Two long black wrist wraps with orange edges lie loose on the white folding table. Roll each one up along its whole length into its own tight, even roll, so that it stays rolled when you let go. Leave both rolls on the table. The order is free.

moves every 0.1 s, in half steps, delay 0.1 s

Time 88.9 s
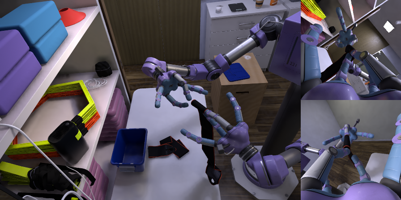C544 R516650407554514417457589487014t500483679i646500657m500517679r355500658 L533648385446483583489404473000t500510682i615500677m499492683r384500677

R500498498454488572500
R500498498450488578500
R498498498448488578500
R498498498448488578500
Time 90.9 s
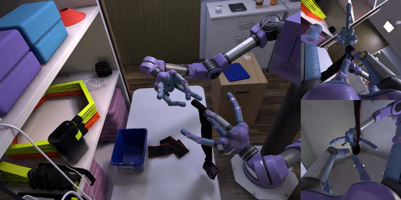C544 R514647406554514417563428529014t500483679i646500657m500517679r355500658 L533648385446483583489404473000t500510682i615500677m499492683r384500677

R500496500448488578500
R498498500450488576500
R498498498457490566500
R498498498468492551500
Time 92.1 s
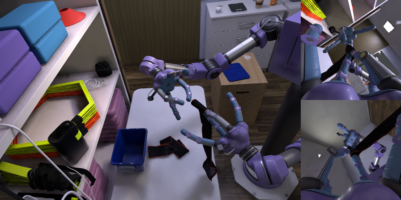C544 R514647406554513417583508555014t500483679i646500657m500517679r355500658 L533648385446483583489404473000t500510682i615500677m499492683r384500677

hold
hold
hold
hold
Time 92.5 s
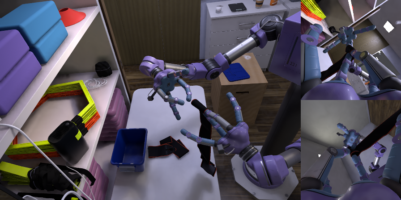C544 R514647406554513417583508555014t500483679i646500657m500517679r355500658 L533648385446483583489404473000t500510682i615500677m499492683r384500677

hold
hold
hold
hold
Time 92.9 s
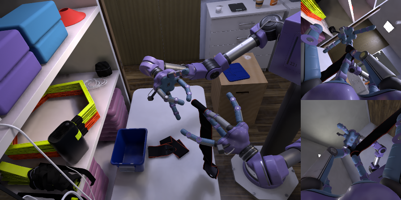C544 R514647406554513417583508555014t500483679i646500657m500517679r355500658 L533648385446483583489404473000t500510682i615500677m499492683r384500677

hold
hold
hold
hold
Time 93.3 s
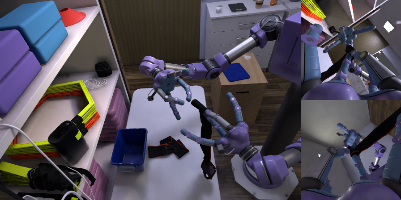C544 R514647406554513417583508555014t500483679i646500657m500517679r355500658 L533648385446483583489404473000t500510682i615500677m499492683r384500677

hold
hold
hold
hold
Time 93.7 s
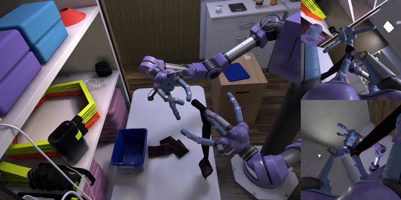C544 R514647406554513417583508555014t500483679i646500657m500517679r355500658 L533648385446483583489404473000t500510682i615500677m499492683r384500677

hold
hold
hold
hold
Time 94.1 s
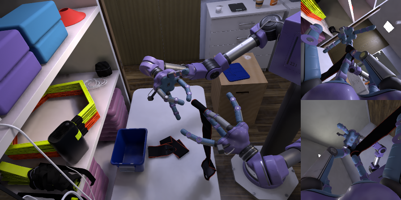C544 R514647406554513417583508555014t500483679i646500657m500517679r355500658 L533648385446483583489404473000t500510682i615500677m499492683r384500677

hold
hold
hold
hold
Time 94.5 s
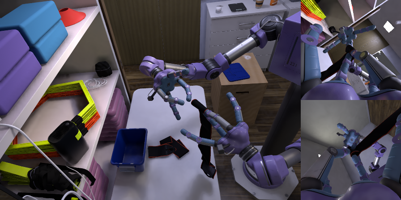C544 R514647406554513417583508555014t500483679i646500657m500517679r355500658 L533648385446483583489404473000t500510682i615500677m499492683r384500677

hold
hold
hold
hold
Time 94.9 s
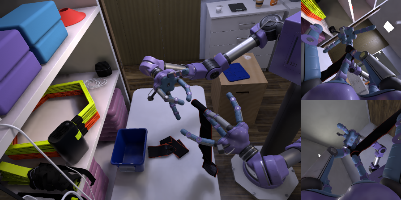C544 R514647406554513417583508555014t500483679i646500657m500517679r355500658 L533648385446483583489404473000t500510682i615500677m499492683r384500677

hold
hold
hold
hold
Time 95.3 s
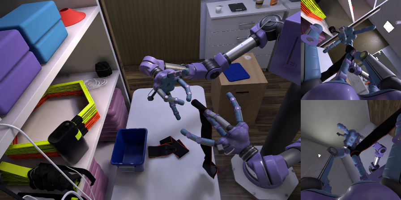C544 R514647406554513417583508555014t500483679i646500657m500517679r355500658 L533648385446483583489404473000t500510682i615500677m499492683r384500677

hold
hold
hold
hold
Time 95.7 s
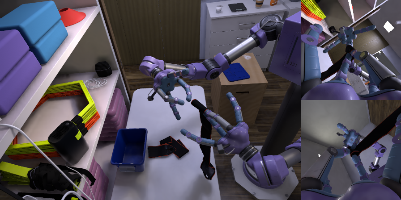C544 R514647406554513417583508555014t500483679i646500657m500517679r355500658 L533648385446483583489404473000t500510682i615500677m499492683r384500677

hold
hold
hold
hold
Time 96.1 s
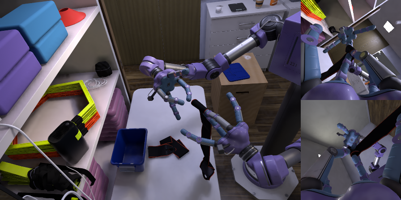C544 R514647406554513417583508555014t500483679i646500657m500517679r355500658 L533648385446483583489404473000t500510682i615500677m499492683r384500677

hold
hold
hold
hold
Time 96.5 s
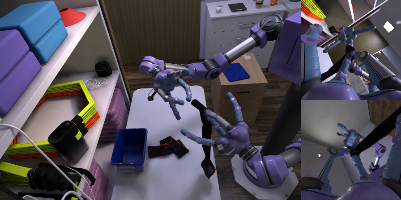C544 R514647406554513417583508555014t500483679i646500657m500517679r355500658 L533648385446483583489404473000t500510682i615500677m499492683r384500677

hold
hold
hold
hold
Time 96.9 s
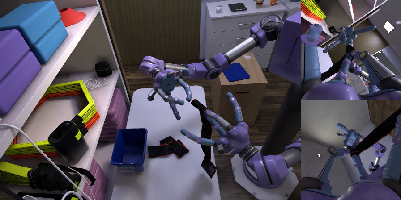C544 R514647406554513417583508555014t500483679i646500657m500517679r355500658 L533648385446483583489404473000t500510682i615500677m499492683r384500677

hold
hold
hold
hold
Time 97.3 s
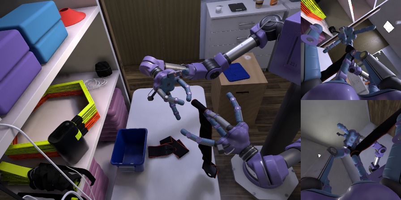C544 R514647406554513417583508555014t500483679i646500657m500517679r355500658 L533648385446483583489404473000t500510682i615500677m499492683r384500677

hold
hold
hold
hold
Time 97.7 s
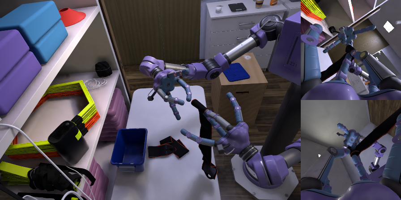C544 R514647406554513417583508555014t500483679i646500657m500517679r355500658 L533648385446483583489404473000t500510682i615500677m499492683r384500677

hold
hold
hold
hold
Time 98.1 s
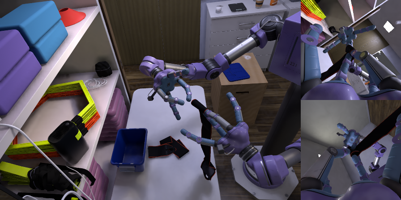C544 R514647406554513417583508555014t500483679i646500657m500517679r355500658 L533648385446483583489404473000t500510682i615500677m499492683r384500677

hold
hold
hold
hold
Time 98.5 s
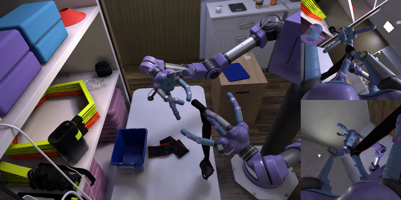C544 R514647406554513417583508555014t500483679i646500657m500517679r355500658 L533648385446483583489404473000t500510682i615500677m499492683r384500677

hold
hold
hold
hold
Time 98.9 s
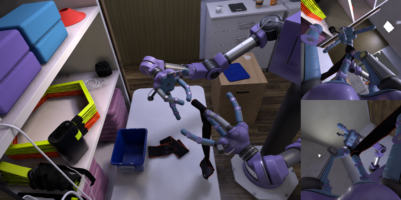C544 R514647406554513417583508555014t500483679i646500657m500517679r355500658 L533648385446483583489404473000t500510682i615500677m499492683r384500677

hold
hold
hold
hold
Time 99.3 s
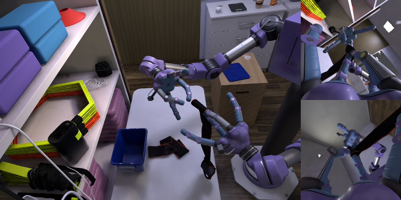C544 R514647406554513417583508555014t500483679i646500657m500517679r355500658 L533648385446483583489404473000t500510682i615500677m499492683r384500677

hold
hold
hold
hold
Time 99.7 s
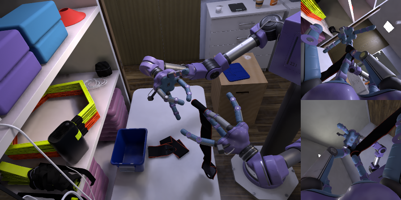C544 R514647406554513417583508555014t500483679i646500657m500517679r355500658 L533648385446483583489404473000t500510682i615500677m499492683r384500677

hold
hold
hold
hold
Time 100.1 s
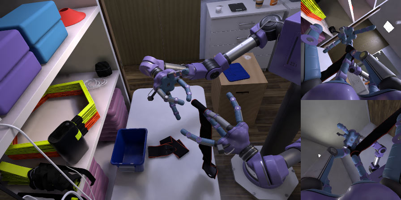C544 R514647406554513417583508555014t500483679i646500657m500517679r355500658 L533648385446483583489404473000t500510682i615500677m499492683r384500677

hold
hold
hold
hold
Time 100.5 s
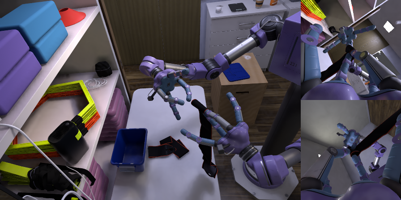C544 R514647406554513417583508555014t500483679i646500657m500517679r355500658 L533648385446483583489404473000t500510682i615500677m499492683r384500677

hold
hold
hold
hold
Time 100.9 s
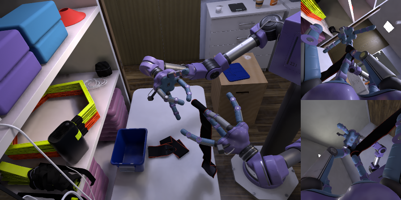C544 R514647406554513417583508555014t500483679i646500657m500517679r355500658 L533648385446483583489404473000t500510682i615500677m499492683r384500677

hold
hold
hold
hold
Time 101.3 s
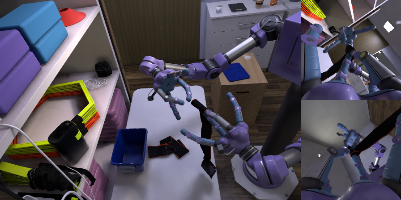C544 R514647406554513417583508555014t500483679i646500657m500517679r355500658 L533648385446483583489404473000t500510682i615500677m499492683r384500677

hold
hold
hold
hold
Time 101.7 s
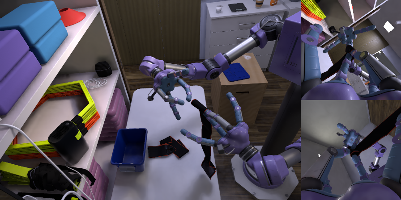C544 R514647406554513417583508555014t500483679i646500657m500517679r355500658 L533648385446483583489404473000t500510682i615500677m499492683r384500677

hold
hold
R511500489
R522498478
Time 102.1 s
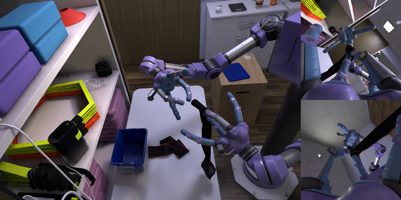C544 R514647406554513417583508555014t500483679i646500657m500517679r355500658 L533648385446483583489404473000t500510682i615500677m499492683r384500677

R524498472
R518498475
R516500477
R514500479502500498500
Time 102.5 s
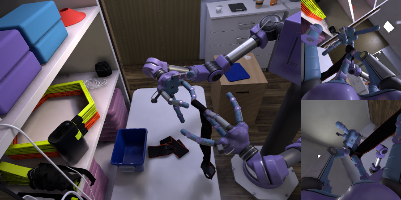C544 R518646400554513417583508555014t500483679i646500657m500517679r355500658 L533648385446483583489404473000t500510682i615500677m499492683r384500677

R509502487511504483500
R502504496523506464500
R498506500538510443500
R498506502548512426500
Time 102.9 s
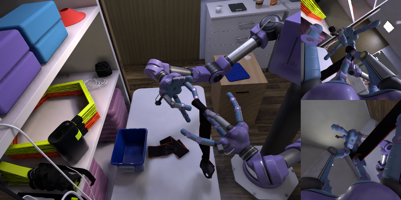C544 R520647398554514417584486552014t500483679i646500657m500517679r355500658 L533648385446483583489404473000t500510682i615500677m499492683r384500677

R502506504552512420500
R502506504552512420500
R504504506552512422500
R507504508552512422500
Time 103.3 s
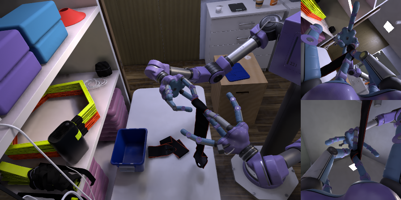C544 R520648398554513417561426528014t500483679i646500657m500517679r355500658 L533648385446483583489404473000t500510682i615500677m499492683r384500677

R509502507552512422500
R511502507550512422500
R510502505547512430500
R508500505538510443500
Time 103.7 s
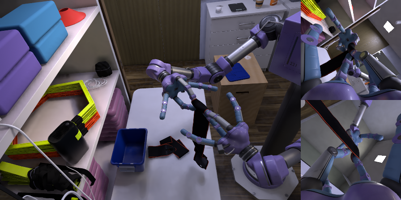C544 R522649400554513417510401491014t500483679i646500657m500516679r355500658 L533648385446483583489404473000t500510682i615500677m499492683r384500677

R504498504525506462500
R502500502511502481500
hold
hold
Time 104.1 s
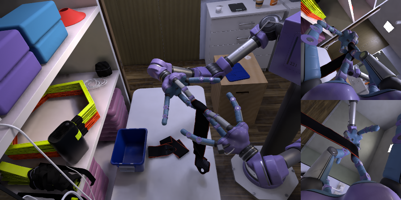C544 R523649401554513417486404476014t500483679i646500657m500516679r355500658 L533648385446483583489404473000t500510682i615500677m499492683r384500677

hold
hold
hold
hold
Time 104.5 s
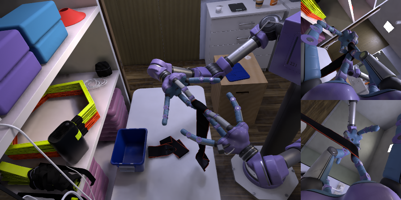C544 R523649401554513417486404476014t500483679i646500657m500516679r355500658 L533648385446483583489404473000t500510682i615500677m499492683r384500677

hold
hold
hold
hold
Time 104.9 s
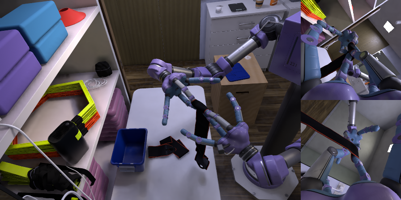C544 R523649401554513417486404476014t500483679i646500657m500516679r355500658 L533648385446483583489404473000t500510682i615500677m499492683r384500677

hold
hold
hold
hold
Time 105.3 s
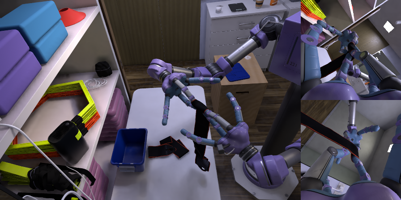C544 R523649401554513417486404476014t500483679i646500657m500516679r355500658 L533648385446483583489404473000t500510682i615500677m499492683r384500677

hold
hold
hold
hold
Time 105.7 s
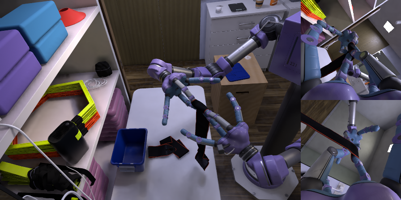C544 R523649401554513417486404476014t500483679i646500657m500516679r355500658 L533648385446483583489404473000t500510682i615500677m499492683r384500677

hold
hold
hold
hold
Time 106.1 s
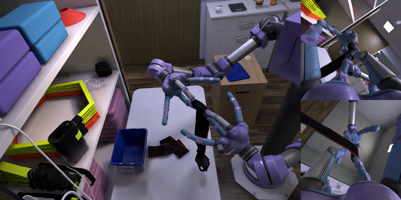C544 R523649401554513417486404476014t500483679i646500657m500516679r355500658 L533648385446483583489404473000t500510682i615500677m499492683r384500677

hold
hold
hold
hold
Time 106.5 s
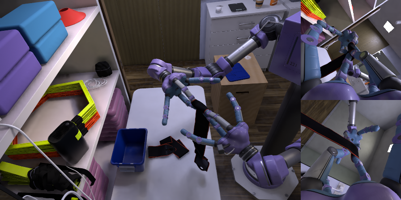C544 R523649401554513417486404476014t500483679i646500657m500516679r355500658 L533648385446483583489404473000t500510682i615500677m499492683r384500677

hold
hold
hold
hold
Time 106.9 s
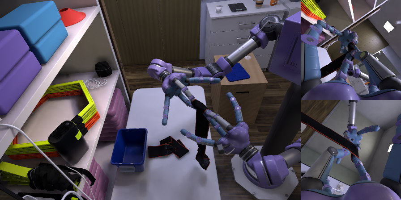C544 R523649401554513417486404476014t500483679i646500657m500516679r355500658 L533648385446483583489404473000t500510682i615500677m499492683r384500677

hold
hold
hold
hold
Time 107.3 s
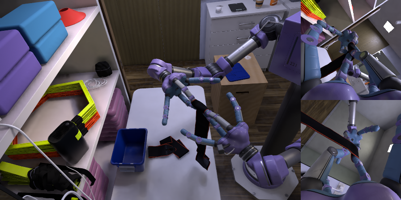C544 R523649401554513417486404476014t500483679i646500657m500516679r355500658 L533648385446483583489404473000t500510682i615500677m499492683r384500677

hold
hold
hold
hold
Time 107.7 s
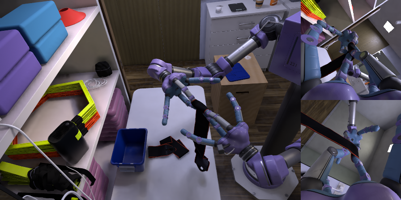C544 R523649401554513417486404476014t500483679i646500657m500516679r355500658 L533648385446483583489404473000t500510682i615500677m499492683r384500677

hold
hold
hold
hold
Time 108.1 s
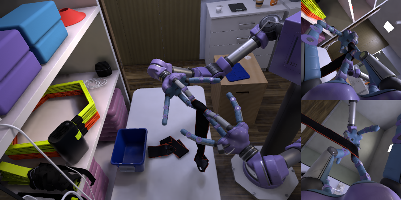C544 R523649401554513417486404476014t500483679i646500657m500516679r355500658 L533648385446483583489404473000t500510682i615500677m499492683r384500677

hold
hold
hold
hold
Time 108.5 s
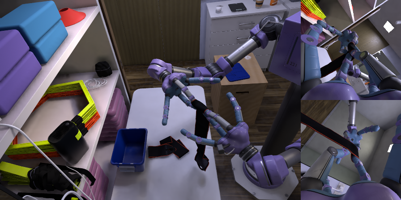C544 R523649401554513417486404476014t500483679i646500657m500516679r355500658 L533648385446483583489404473000t500510682i615500677m499492683r384500677

hold
hold
hold
hold
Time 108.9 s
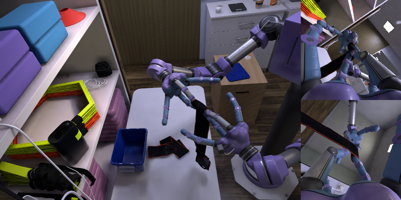C544 R523649401554513417486404476014t500483679i646500657m500516679r355500658 L533648385446483583489404473000t500510682i615500677m499492683r384500677

hold
hold
hold
hold
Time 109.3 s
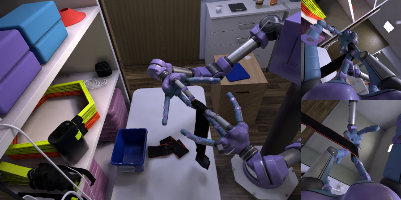C544 R523649401554513417486404476014t500483679i646500657m500516679r355500658 L533648385446483583489404473000t500510682i615500677m499492683r384500677

hold
hold
hold
hold
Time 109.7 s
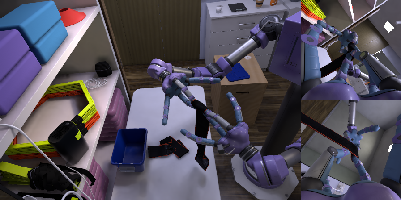C544 R523649401554513417486404476014t500483679i646500657m500516679r355500658 L533648385446483583489404473000t500510682i615500677m499492683r384500677

hold
hold
hold
hold
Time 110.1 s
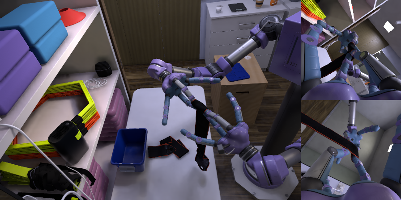C544 R523649401554513417486404476014t500483679i646500657m500516679r355500658 L533648385446483583489404473000t500510682i615500677m499492683r384500677

hold
hold
hold
hold
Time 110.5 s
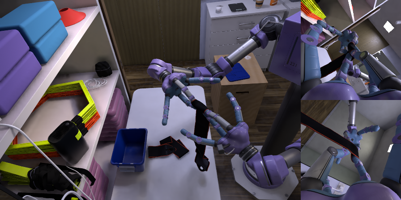C544 R523649401554513417486404476014t500483679i646500657m500516679r355500658 L533648385446483583489404473000t500510682i615500677m499492683r384500677

hold
hold
hold
hold
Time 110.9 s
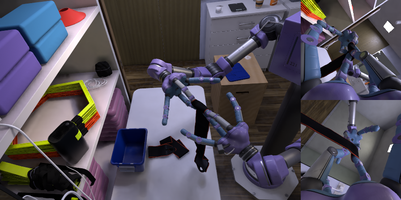C544 R523649401554513417486404476014t500483679i646500657m500516679r355500658 L533648385446483583489404473000t500510682i615500677m499492683r384500677

hold
hold
hold
hold
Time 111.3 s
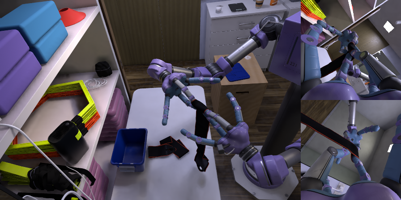C544 R523649401554513417486404476014t500483679i646500657m500516679r355500658 L533648385446483583489404473000t500510682i615500677m499492683r384500677

hold
hold
hold
hold
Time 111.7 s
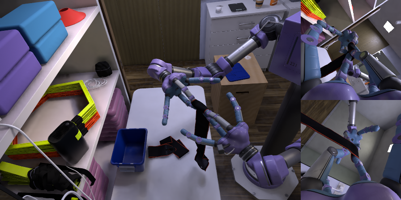C544 R523649401554513417486404476014t500483679i646500657m500516679r355500658 L533648385446483583489404473000t500510682i615500677m499492683r384500677

hold
hold
hold
hold
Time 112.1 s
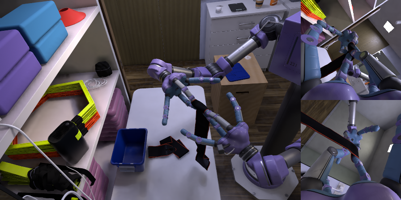C544 R523649401554513417486404476014t500483679i646500657m500516679r355500658 L533648385446483583489404473000t500510682i615500677m499492683r384500677

hold
hold
hold
hold
